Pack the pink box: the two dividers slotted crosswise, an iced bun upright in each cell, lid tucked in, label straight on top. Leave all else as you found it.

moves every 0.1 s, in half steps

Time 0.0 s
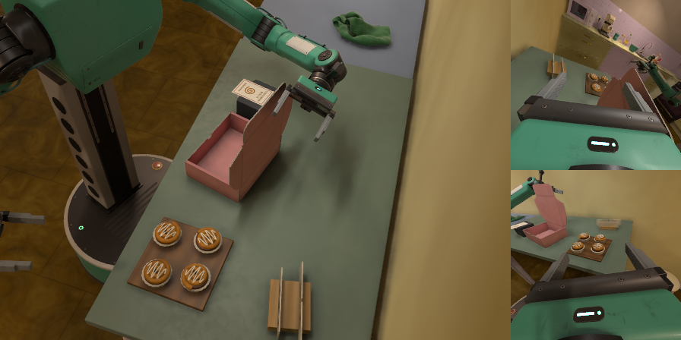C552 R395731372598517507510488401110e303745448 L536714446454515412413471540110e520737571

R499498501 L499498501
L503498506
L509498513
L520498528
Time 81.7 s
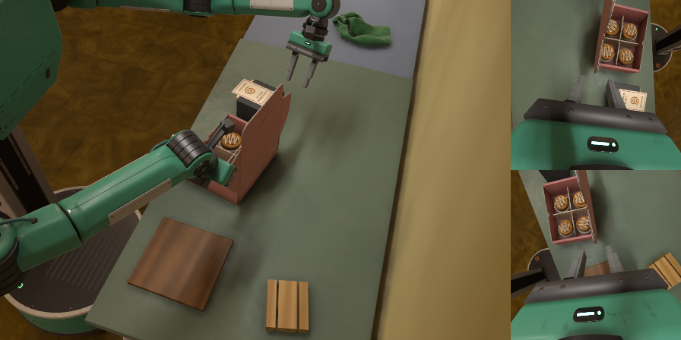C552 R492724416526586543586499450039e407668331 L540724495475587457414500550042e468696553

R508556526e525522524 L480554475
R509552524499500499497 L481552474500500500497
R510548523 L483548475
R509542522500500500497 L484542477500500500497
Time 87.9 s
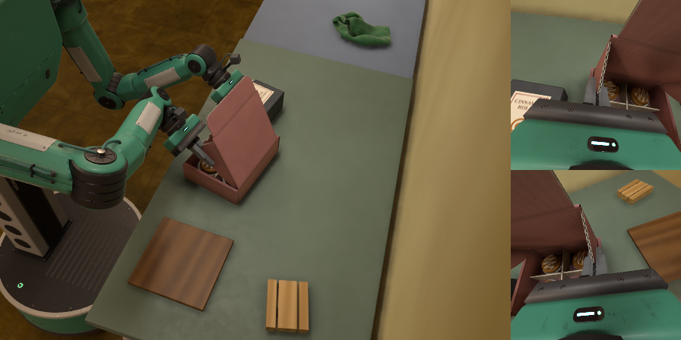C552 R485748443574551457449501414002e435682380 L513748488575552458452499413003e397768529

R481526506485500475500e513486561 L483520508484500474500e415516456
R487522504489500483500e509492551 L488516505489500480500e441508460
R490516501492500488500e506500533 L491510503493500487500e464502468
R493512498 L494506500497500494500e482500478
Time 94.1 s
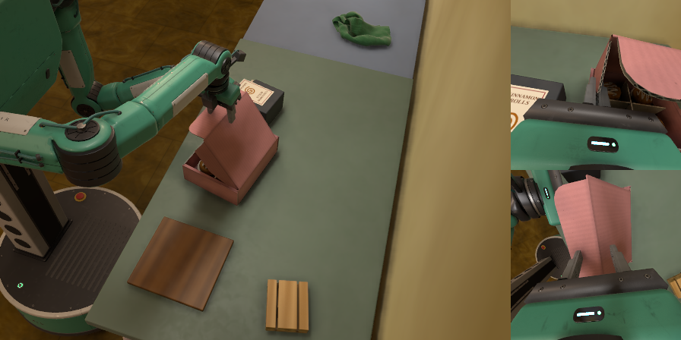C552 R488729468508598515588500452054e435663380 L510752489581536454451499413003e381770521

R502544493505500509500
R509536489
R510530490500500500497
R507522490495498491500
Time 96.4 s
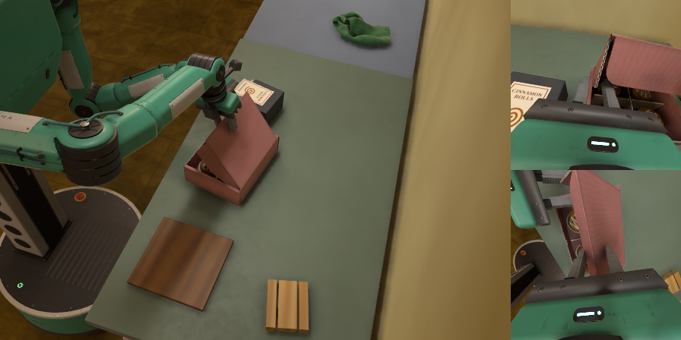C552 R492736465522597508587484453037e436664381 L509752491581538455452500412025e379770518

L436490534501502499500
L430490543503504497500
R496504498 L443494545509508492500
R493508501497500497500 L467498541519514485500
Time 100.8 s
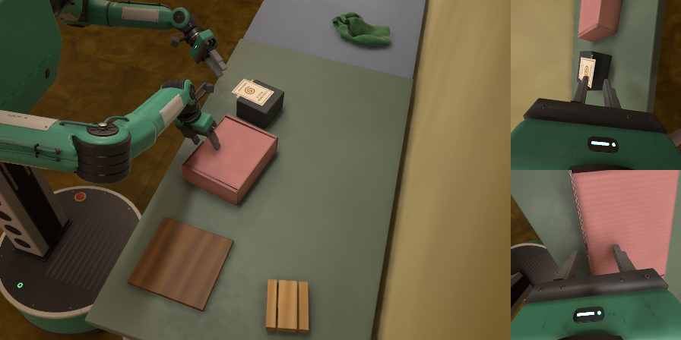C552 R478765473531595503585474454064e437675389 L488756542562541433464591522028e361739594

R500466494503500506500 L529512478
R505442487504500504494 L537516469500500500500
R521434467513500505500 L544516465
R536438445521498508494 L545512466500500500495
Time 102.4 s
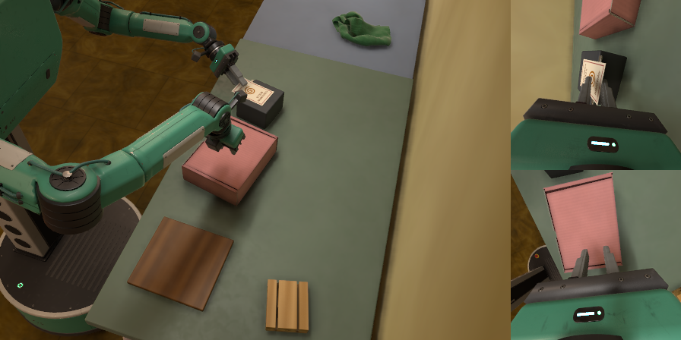C552 R494742452517594529588499452028e429673361 L504760531562541433464591522011e379743591

hold
L499496499500500500497
hold
L499498499500500500497
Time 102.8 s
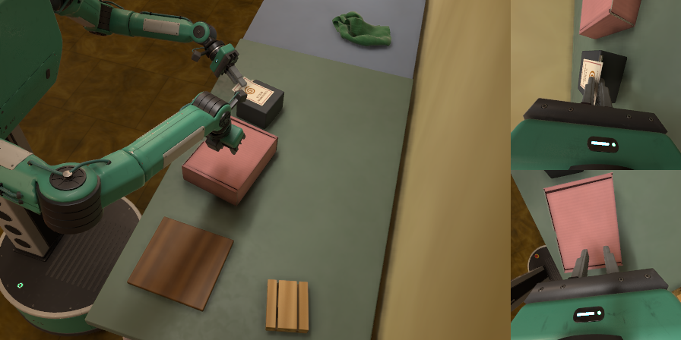C552 R494742452517594529588499452028e429673361 L504760531562541433464591522004e380743591

hold
hold
hold
hold
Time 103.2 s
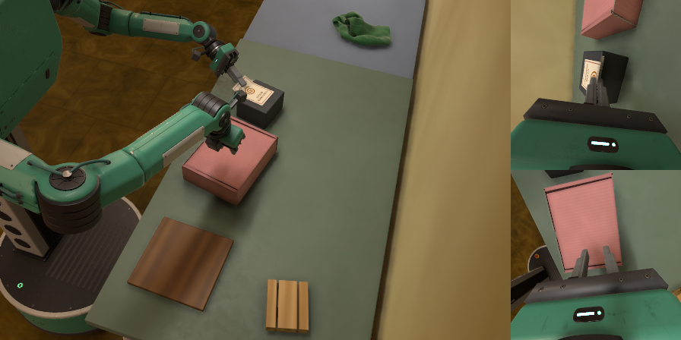C552 R494742452517594529588499452028e429673362 L504759531562540433464591521000e380744591

L496504498
hold
hold
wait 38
L496496498
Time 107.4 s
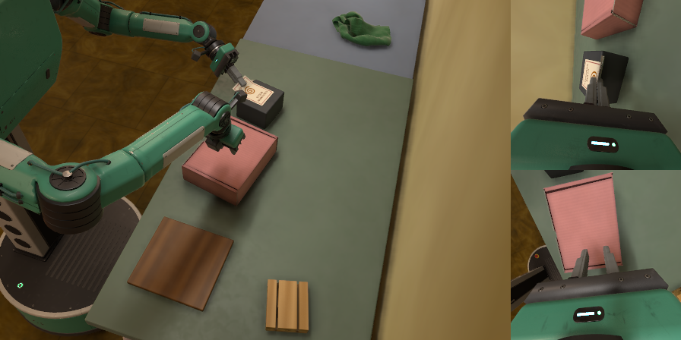C552 R494742452517594529588499452028e429673361 L504759531562540433464591521000e379744591

L496484498
L496466498
L497452500
L497446500
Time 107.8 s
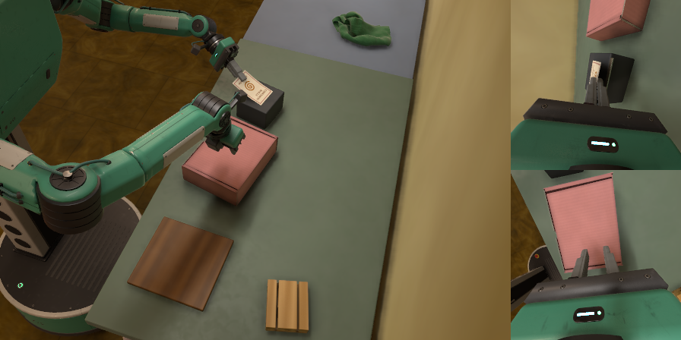C552 R494742452517594529588499452028e429673361 L504752531562541433463591521000e380741593

L499444499
L497442494
L496442484
L492454456
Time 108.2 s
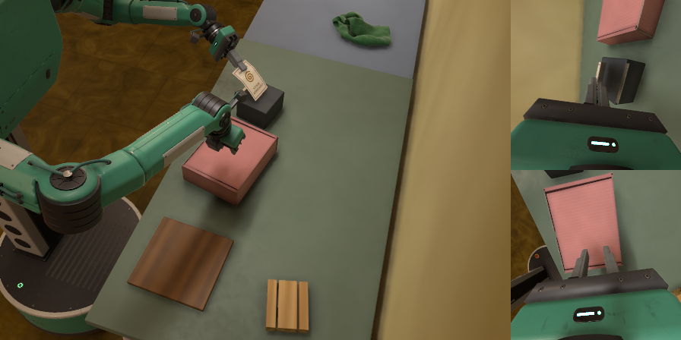C552 R494742452517594529588499452028e429673361 L504741529562541433463591522000e383737596

L489468426
L485482405
L481492397
L478502394
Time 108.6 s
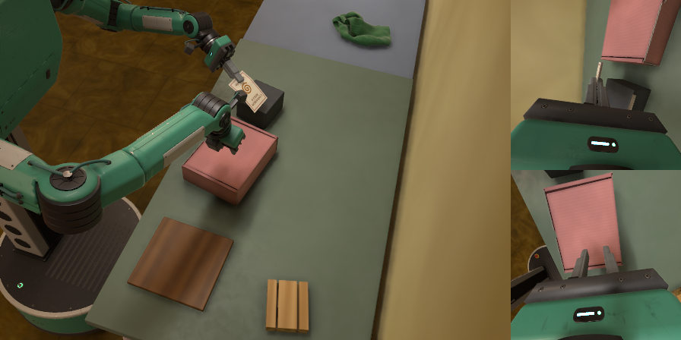C552 R494742452517594529588499452028e429673361 L501739509562541433463591522000e389741593

L477506396500498500500
L476508394
L474510396
L476512397
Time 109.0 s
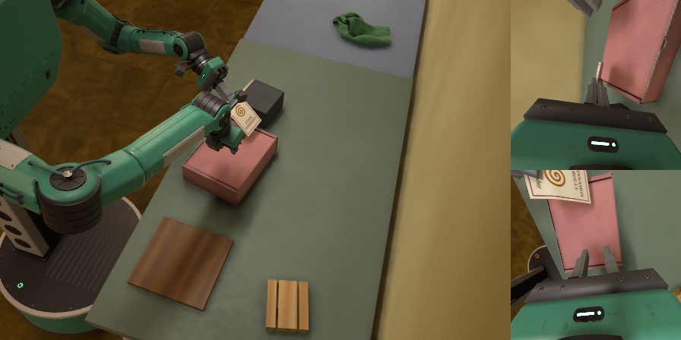C552 R494742452517594529588499452028e429673361 L497741488563541434463590521000e393752578

L475512403
L478512414
L481508430
L486506453
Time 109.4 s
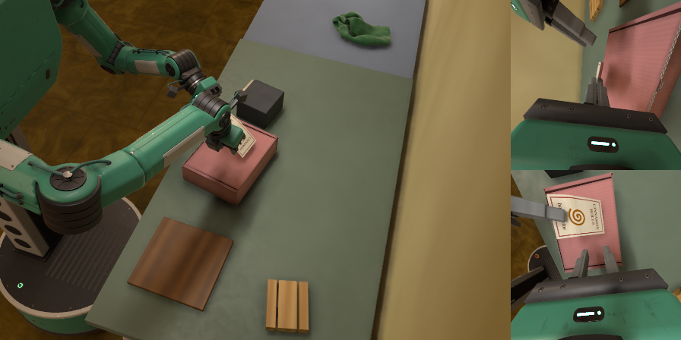C552 R494742452517594529588499452028e429673362 L494743471563541434463591521000e394760563

L491502470
L495500486
hold
hold
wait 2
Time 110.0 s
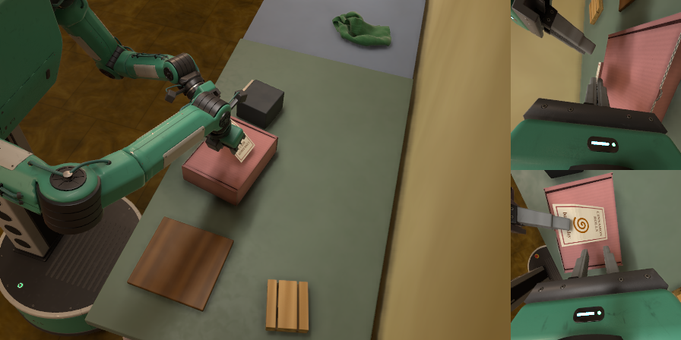C552 R494742452517594529588499452028e429673362 L493744469563541434463590521000e394762559

hold
L496500501
hold
hold
hold
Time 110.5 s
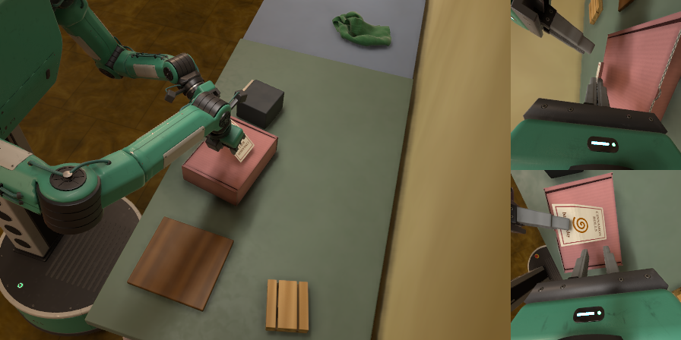C552 R494742452517594529588499452028e429673362 L493744469563541434463590521000e394762559

L496506498500498500500
L493516498
L490524498499498499500
R497498500 L492526500
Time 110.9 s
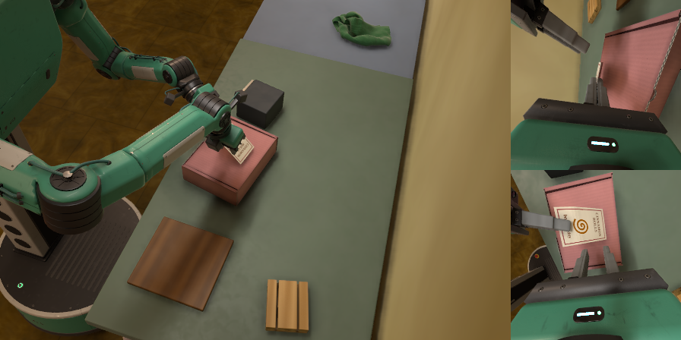C552 R494742452517594529588499452028e429673362 L492747469563541434463591521000e391763559

R500502506 L489528502
R504510513 L486526505
R509520524 L484524506
R514530536503502500500 L487524507
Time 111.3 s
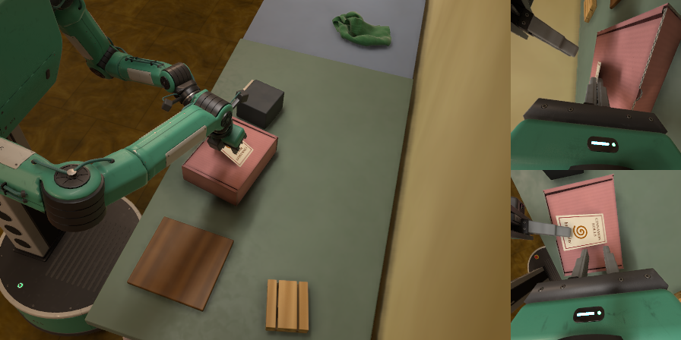C552 R495744454517594529588499452028e431674365 L490753470564540434463591520000e386763560

R520542545e519526553 L488526505
R521550546e519532559 L490528504
R514550533 L491524503
R505548517 L493518501
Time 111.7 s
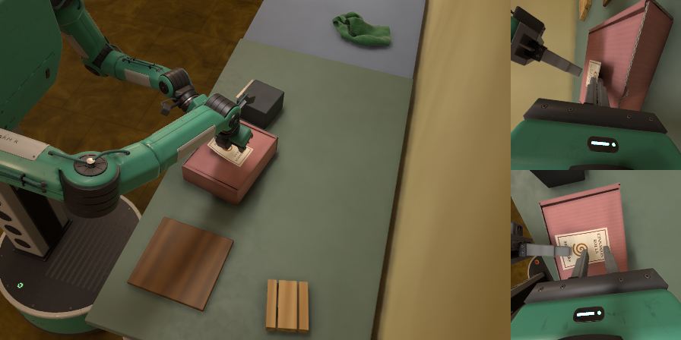C552 R499754463516594530587501451028e434681375 L488759471564540434463591520000e382762562

R500538503 L496508498
R497532497
R497522497
R497514500500502500500
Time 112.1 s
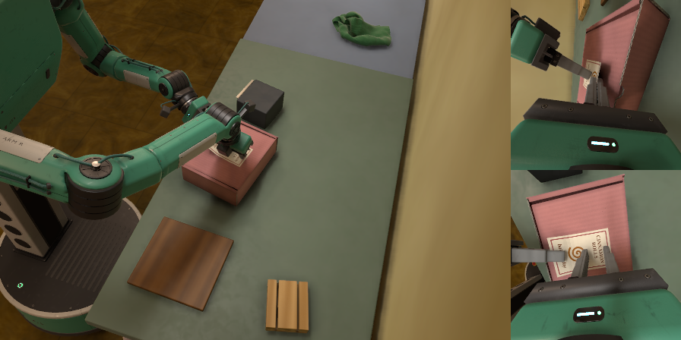C552 R500761464517594530587500451028e434685376 L488760471564540434463591520000e381762562

L497496500
L497496500500500500500
R499506499
hold
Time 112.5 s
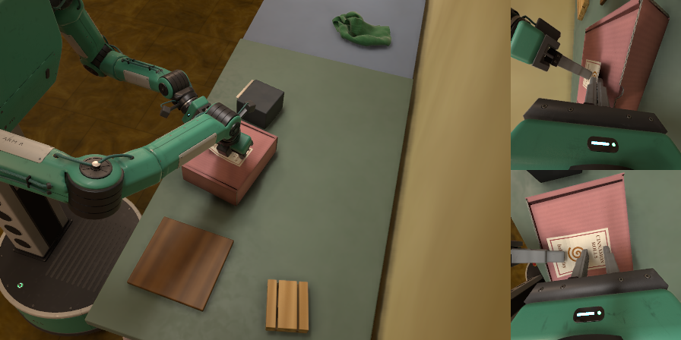C552 R500762464516594530587501451028e434685377 L488761471564541435463591521000e381762562

L499494499500500500513
L499490499
L497486500500500500518
L496484498
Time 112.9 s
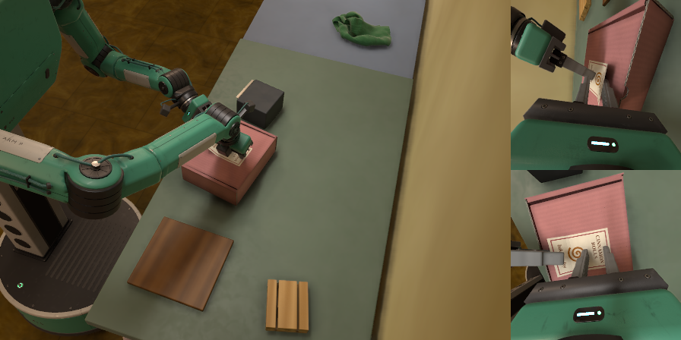C552 R499762464517594531587500451028e434685377 L488758471564540435464591520026e382762561

L494490500
L497490500
hold
L491498503
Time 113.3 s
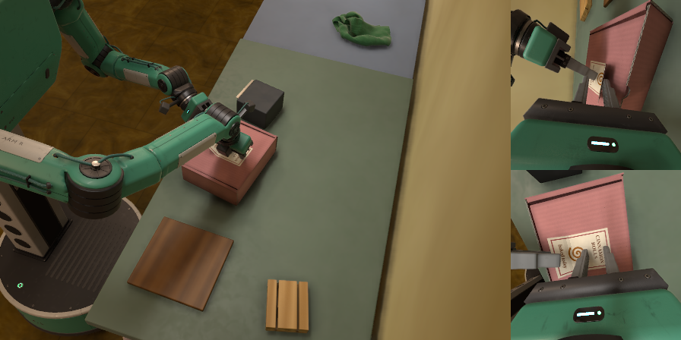C552 R500762464517594530587500451028e434685377 L488757471564541435463591521026e382762561

L481498509
L465496519
R497502497 L457490527500500500507
R497494497 L454480545
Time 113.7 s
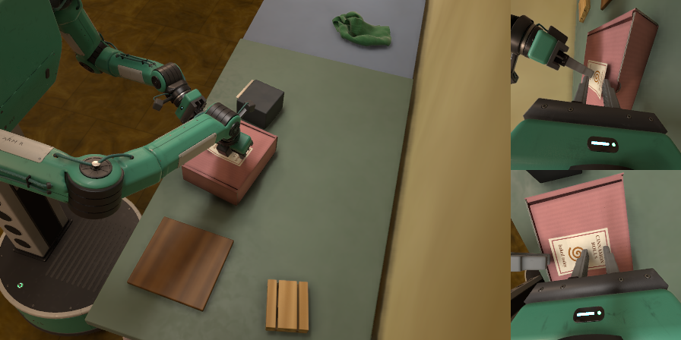C552 R500762464517594530587500451028e434685377 L482756475564541435463591521032e376761565

R494484500 L458468561500500500506e465462571
R478476509 L464464564e472456575
R461476520 L471466557e478458564
R455494522 L480474540e483470543
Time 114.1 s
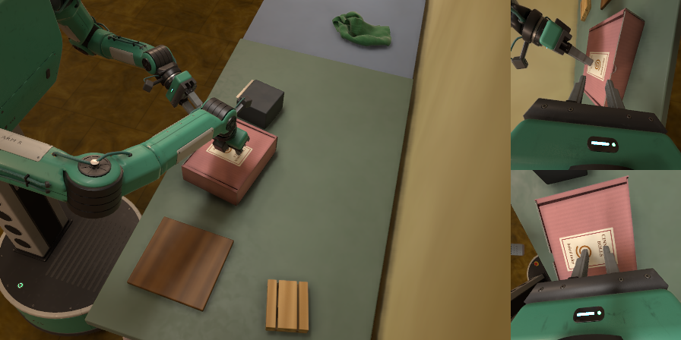C552 R496759466517594530587500451028e434682375 L474750487563541435463590521038e370752579

R465510519 L488482525e492480527
R478522509 L494492511e498492513
R491520503 Le501498504
R497512500
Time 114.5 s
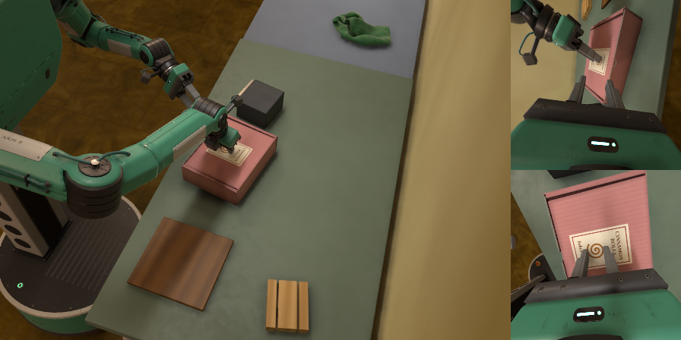C552 R491762468517594530587500451028e434684376 L473748491564541435463590521038e368750583

R497502500
hold
L499498499
hold
R497494500
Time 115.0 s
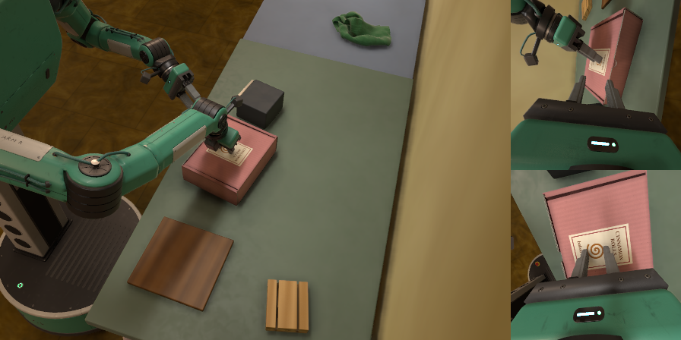C552 R491762468517594530587500451028e434684376 L473748491564541435463590521038e368750583

R497484500
R496462498
R495444494500500500513
R488426481
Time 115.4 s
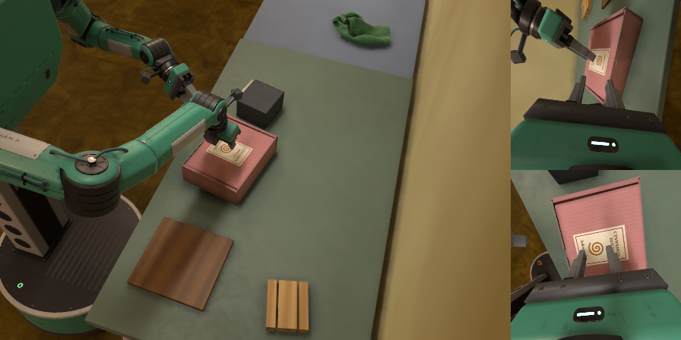C552 R491754468517594530587500451041e434680374 L473748491564541435463591521038e368750583

R480420470500500500524
R473420454
R467428446501498501513
R469440449
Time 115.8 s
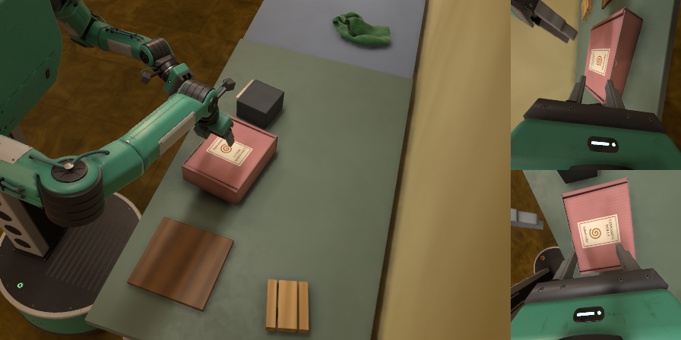C552 R486740460517594530587500451075e430670364 L473748491564541435463591521038e368750583

R475454458500500500505e479470457
R483468472e485476473
R488478484500500500500e492488486
Re496498493
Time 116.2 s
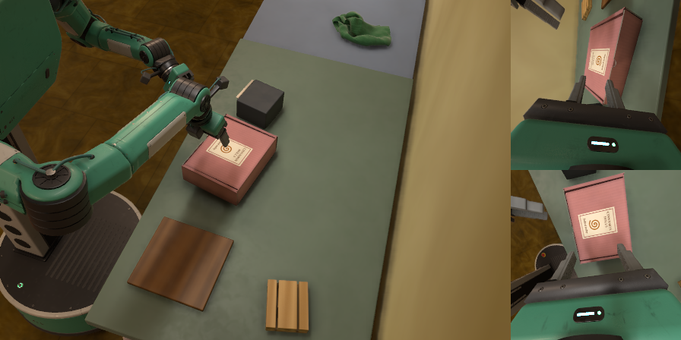C552 R483733453517594530587500451080e427666357 L473748491564541435463590521038e368749583

R497494497
hold
hold
hold
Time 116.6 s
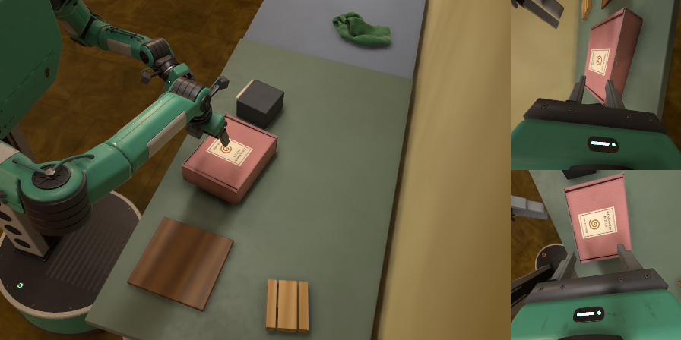C552 R483733453517594530587500451080e427665356 L473748491564541435463590521038e368749583

hold
hold
hold
hold
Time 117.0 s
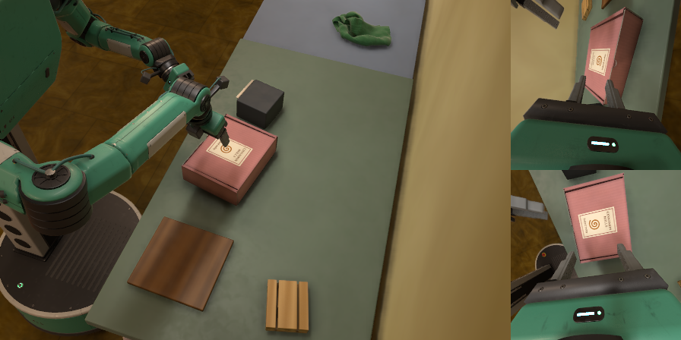C552 R483733453517594530587500451080e427665356 L473748491564541435463590521038e368749583

done
